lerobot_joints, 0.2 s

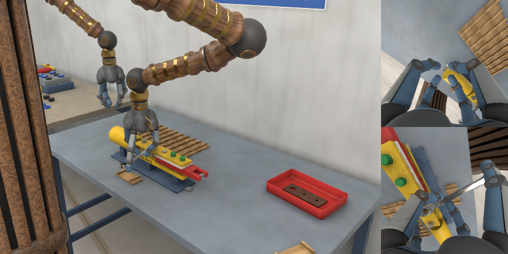R joints 17 68 -126 114 50 -69 -5, 387 53 134, 3 4 -100, -46 89 2, 12, tips 0 -15 178, 117 0 177, 0 17 178, -129 0 171. L joints 66 94 -133 114 73 -49 -127, 513 423 207, 0 0 -100, 100 2 0, 34, tips 0 27 179, 27 0 179, 0 -27 179, -26 0 179. Torso joints 632. Base. Camera -339 -927 735, 65 65 -38, 71 -71 0
{"right_j1.pos": 16.8, "right_j2.pos": 68.2, "right_j3.pos": -125.7, "right_j4.pos": 114.2, "right_j5.pos": 50.3, "right_j6.pos": -68.7, "right_j7.pos": -5.2, "right_grip.pos": 6, "right_thumb_x.pos": 0.0, "right_thumb_y.pos": -14.5, "right_thumb_z.pos": 178.0, "right_index_x.pos": 116.5, "right_index_y.pos": -0.4, "right_index_z.pos": 177.0, "right_middle_x.pos": -0.2, "right_middle_y.pos": 17.1, "right_middle_z.pos": 178.4, "right_ring_x.pos": -129.1, "right_ring_y.pos": 0.4, "right_ring_z.pos": 171.0, "left_j1.pos": 66.2, "left_j2.pos": 93.7, "left_j3.pos": -133.1, "left_j4.pos": 113.7, "left_j5.pos": 73.3, "left_j6.pos": -49.2, "left_j7.pos": -126.5, "left_grip.pos": 17, "left_thumb_x.pos": 0.0, "left_thumb_y.pos": 26.8, "left_thumb_z.pos": 178.7, "left_index_x.pos": 26.8, "left_index_y.pos": 0.4, "left_index_z.pos": 178.8, "left_middle_x.pos": -0.4, "left_middle_y.pos": -26.7, "left_middle_z.pos": 178.8, "left_ring_x.pos": -25.9, "left_ring_y.pos": 0.0, "left_ring_z.pos": 178.8, "t1.pos": 632.0, "forward.pos": 0.0, "left.pos": 0.0, "turn_left.pos": 0.0}

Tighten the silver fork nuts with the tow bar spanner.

{"right_j1.pos": 16.6, "right_j2.pos": 68.6, "right_j3.pos": -125.6, "right_j4.pos": 113.7, "right_j5.pos": 50.9, "right_j6.pos": -68.1, "right_j7.pos": -6.7, "right_grip.pos": 0, "right_thumb_x.pos": 0.0, "right_thumb_y.pos": 6.9, "right_thumb_z.pos": 164.0, "right_index_x.pos": 116.0, "right_index_y.pos": -0.1, "right_index_z.pos": 177.3, "right_middle_x.pos": 0.2, "right_middle_y.pos": -15.0, "right_middle_z.pos": 156.2, "right_ring_x.pos": -129.3, "right_ring_y.pos": 0.4, "right_ring_z.pos": 171.2, "left_j1.pos": 66.2, "left_j2.pos": 93.7, "left_j3.pos": -133.1, "left_j4.pos": 113.7, "left_j5.pos": 73.2, "left_j6.pos": -49.2, "left_j7.pos": -126.4, "left_grip.pos": 17, "left_thumb_x.pos": 0.0, "left_thumb_y.pos": 27.4, "left_thumb_z.pos": 178.4, "left_index_x.pos": 26.7, "left_index_y.pos": 0.5, "left_index_z.pos": 178.8, "left_middle_x.pos": -0.5, "left_middle_y.pos": -26.6, "left_middle_z.pos": 178.7, "left_ring_x.pos": -26.3, "left_ring_y.pos": -0.3, "left_ring_z.pos": 178.8, "t1.pos": 632.1, "forward.pos": 0.1, "left.pos": 0.0, "turn_left.pos": 0.0}
